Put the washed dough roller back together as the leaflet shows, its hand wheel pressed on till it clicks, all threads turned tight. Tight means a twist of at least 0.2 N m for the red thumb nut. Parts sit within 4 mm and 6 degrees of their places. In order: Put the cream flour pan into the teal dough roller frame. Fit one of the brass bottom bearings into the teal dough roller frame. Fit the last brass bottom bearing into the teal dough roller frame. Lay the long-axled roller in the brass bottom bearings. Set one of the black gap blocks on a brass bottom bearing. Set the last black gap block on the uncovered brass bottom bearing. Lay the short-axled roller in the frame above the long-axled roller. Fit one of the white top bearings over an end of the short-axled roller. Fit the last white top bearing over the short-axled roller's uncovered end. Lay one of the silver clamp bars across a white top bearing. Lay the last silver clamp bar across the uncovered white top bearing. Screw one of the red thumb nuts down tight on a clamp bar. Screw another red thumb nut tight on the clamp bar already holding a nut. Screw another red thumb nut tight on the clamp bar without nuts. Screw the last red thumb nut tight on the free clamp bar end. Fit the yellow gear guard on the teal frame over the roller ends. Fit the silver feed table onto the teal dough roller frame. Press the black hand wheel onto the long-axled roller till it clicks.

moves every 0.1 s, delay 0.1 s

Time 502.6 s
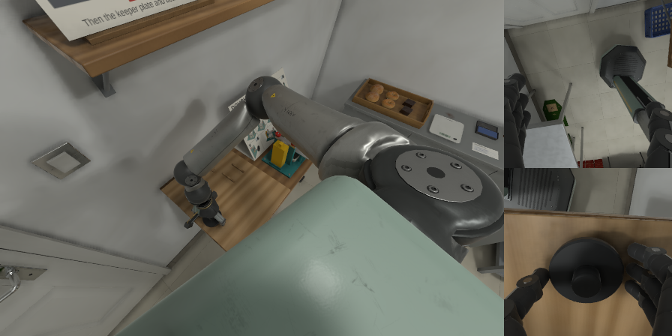C556 R458684311500600500414500552083t500448645i523549647m500549647r477548647e508570346 L369549211501600500580499559126t500576645i523426647m500426647r477426647e421481156 E464556

Rt500503499i500495500m500495500r500495500
Rt500504500m500495500r500495500
Rt500504500i500495500m500495500r500495500
Rt500499500i500495500m500501500r500495500
Rt500499500i500495500m500501500r500495500
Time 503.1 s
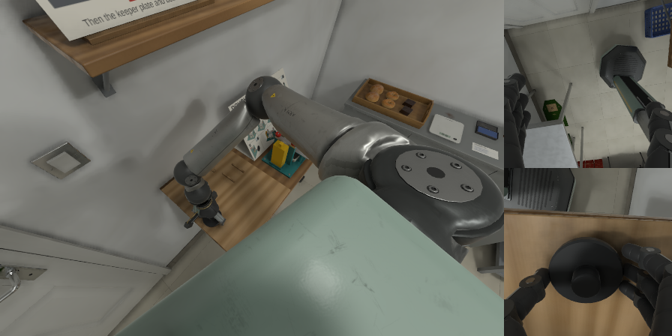C556 R458684311500600500414500552077t500450645i523544647m500544647r477542646e509570346 L369549211501600500580499559126t500576645i523426647m500426647r477426647e421481156 E464556

Ri500495500r500495500
Ri500495500r500495500
Ri500495500r500500501
Rt500509500i500497500m500497500r500497500
Rt500525497i500491498m500489499r500490498
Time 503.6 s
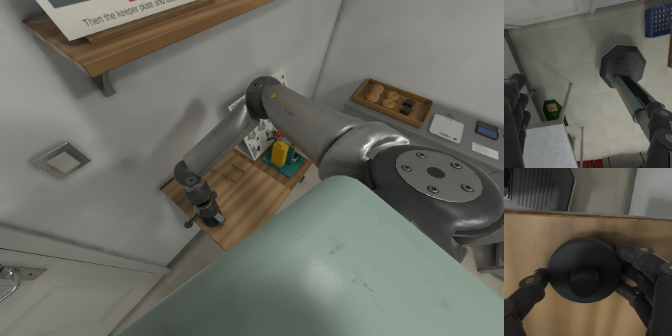C556 R458684311500600500414500552079t500449645i523538647m500545647r477537647e509570346 L369549211501600500580499559126t500576645i523426647m500426647r477426647e421481156 E464556

Rt500540492i500483497m500481498r500482496
Rt500542489i500478495m500479497r500479495
Rt500542489i500476495m500477497r500477495
hold
Rr500476495
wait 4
R502496500
R506482503
